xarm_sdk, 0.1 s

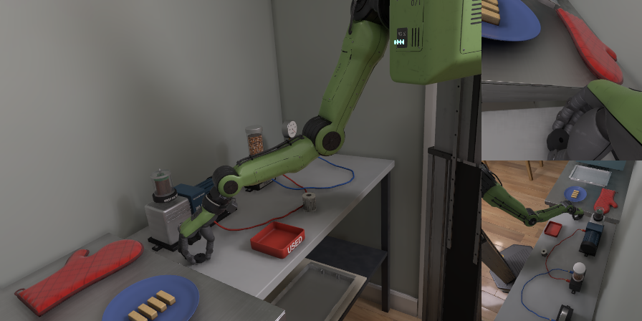R 602 -224 16, 0 0 -100, 99 -16 0, 24, tips 15 26 124, 24 65 126, 6 66 125, -10 43 56. Base. Camera 696 637 560, -26 -91 -32, -94 31 -13
arm.set_servo_cartesian([602.4, -223.8, 16.0, 179.9, 0.0, 80.5])
arm.set_gripper_position(214)
arm.move_thumb(14.6, 26.2, 124.3)
arm.move_index(23.9, 65.2, 125.6)
arm.move_middle(6.0, 65.6, 125.3)
arm.move_ring(-10.2, 43.1, 55.9)
base.move(0.0, 0.0, 0.0)

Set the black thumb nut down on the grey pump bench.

arm.set_servo_cartesian([602.4, -223.9, 16.9, 180.0, -0.1, 80.6])
arm.set_gripper_position(236)
arm.move_thumb(14.6, 24.2, 124.3)
arm.move_index(22.9, 67.2, 125.6)
arm.move_middle(6.9, 67.6, 125.3)
arm.move_ring(-10.2, 42.3, 56.4)
